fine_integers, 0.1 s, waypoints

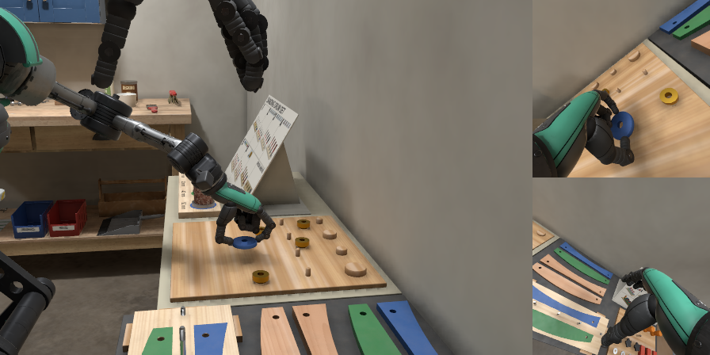R 418 -385 414, 0 0 -100, 100 0 0, 96, tips 15 -12 123, 21 106 124, 4 106 125, -13 107 122, -28 104 102. L 513 143 32, 1 1 -100, -99 -12 -2, 28, tips 16 -17 107, 16 -77 107, 6 -44 64, -10 -41 57, -21 -41 52. Base. Camera 439 -808 445, 12 95 -27, 99 -12 1
41773,-38484,41372,-22195,-22217,16,9600,1501,-1196,12309,2110,10565,12424,397,10622,12531,-1252,10668,12163,-2813,10436,10223,51334,14291,3158,-23414,20701,-71,2832,1600,-1711,10714,1635,-7668,10739,623,-4418,6400,-1009,-4122,5679,-2142,-4082,5175,0,0,0

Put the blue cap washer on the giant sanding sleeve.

41692,-38409,41432,-22208,-22216,10,9600,1493,-1193,12310,2112,10562,12425,393,10620,12531,-1256,10666,12164,-2816,10434,10224,50016,19177,5525,-23533,20618,-36,1336,1623,-2292,10585,1706,-7028,10542,622,-4497,6275,-1041,-4139,5654,-2127,-4155,5115,-35,-50,-1
